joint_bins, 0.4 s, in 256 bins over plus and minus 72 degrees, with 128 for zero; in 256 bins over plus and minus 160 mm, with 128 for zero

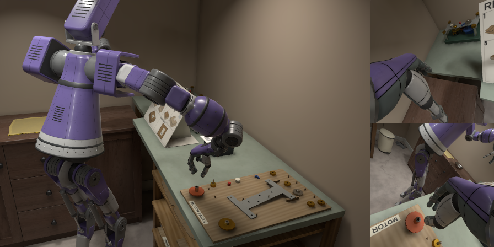R joints 89 127 -116 73 136 -91 -149, -33 -576 113, 3 5 -100, 17 98 6, 21, tips 15 29 125, 24 65 126, 6 65 125, -10 40 66. L joints 68 43 -41 116 44 -98 48, 495 175 245, 0 0 -100, -100 0 0, 96, tips 15 12 123, 21 -106 124, 4 -106 125, -13 -107 122. Torso joints 514. Base. Camera -943 -928 725, 84 38 -39, 43 -90 4

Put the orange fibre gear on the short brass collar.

131 126 123 127 126 132 128 56 128 128 128 128 128 128 128 128 128 128 128 128 128 128 128 128 128 128 128 255 128 128 128 128 128 128 128 128 128 128 128 128 128 128 128 128
